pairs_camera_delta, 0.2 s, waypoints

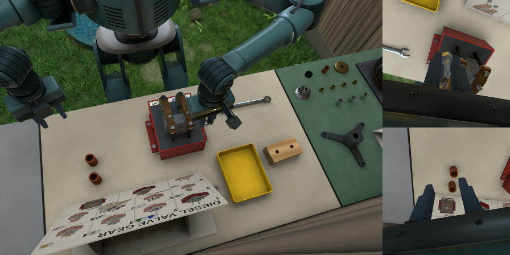R -353 -24 702, -6 43 90, 81 -50 29, 40. L 41 -18 760, -5 43 90, -93 31 -20, 16. Base. Camera 881, 5 -43 -90

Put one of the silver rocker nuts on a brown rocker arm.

R: position x=+0 y=+0 z=+0 | L: position x=-10 y=-9 z=-2 rotation rx=+1.6 ry=-9.1 rz=-18.9 grip=-9 | base forward=+0 left=+0 turn_left=+0.0
